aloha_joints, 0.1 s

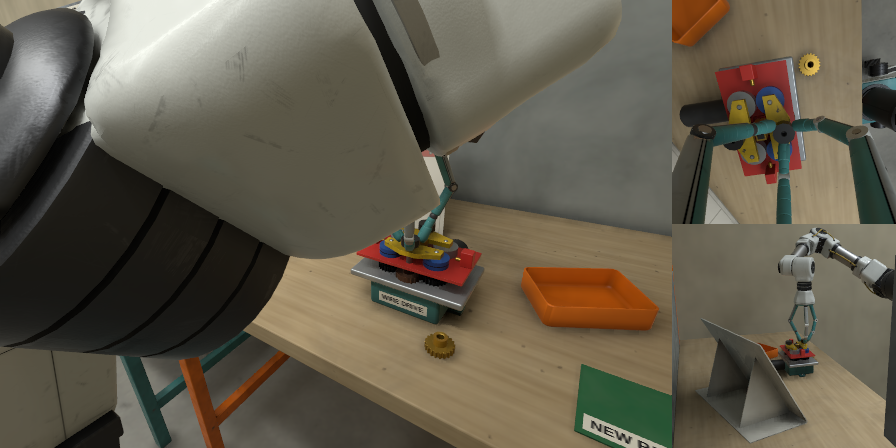R joints -39 135 46 114 -65 71 94, 451 -167 950, 0 0 -100, -76 65 0, 23, tips 0 -18 198, 15 9 199, -15 9 199. Torso joints 271. Base. Camera -4 -348 1205, 74 52 -42, 55 -83 -5
[-0.684, 2.356, 0.808, 1.992, -1.137, 1.241, 1.638, 0.13, 0.000, -0.018, 0.198, 0.015, 0.009, 0.199, -0.015, 0.009, 0.199, 0.271, 0.000, 0.000, 0.000]

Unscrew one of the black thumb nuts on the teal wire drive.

[-0.741, 2.324, 0.890, 1.987, -1.172, 1.296, 1.057, 0.04, 0.000, -0.007, 0.195, 0.000, -0.001, 0.193, 0.003, 0.000, 0.193, 0.270, 0.000, 0.000, 0.000]
